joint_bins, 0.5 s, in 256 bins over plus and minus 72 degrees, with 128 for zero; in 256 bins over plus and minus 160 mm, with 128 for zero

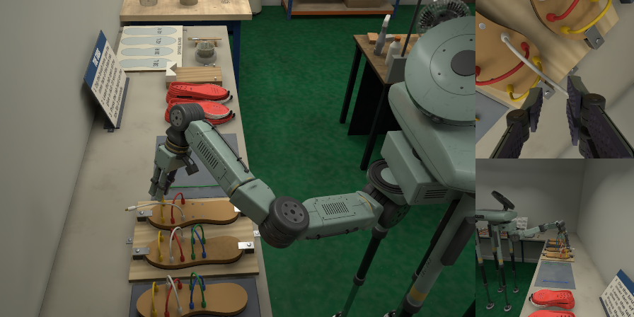R joints -28 105 74 81 -81 -103 -6, 843 -99 162, 34 14 -93, 65 68 34, 26. Torso joints 604. Base. Camera 736 752 1027, -9 -74 -66, -99 10 3

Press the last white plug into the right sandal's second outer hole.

147 127 129 79 125 125 88 54 128 128 128 128
